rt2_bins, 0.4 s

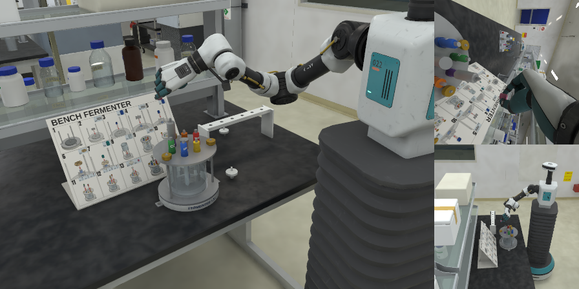R 503 -433 331, 46 -64 -62, 82 58 1, 2, tips 16 35 124, 16 59 126, 7 45 63, -10 43 56, -22 42 51. Base. Camera 673 632 710, -27 -84 -46, -95 32 -4

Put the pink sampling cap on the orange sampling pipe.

0 125 127 129 128 127 128 255 128 128 128 128 128 128 128 128 128 128 128 128 128 128 128 127 128 128
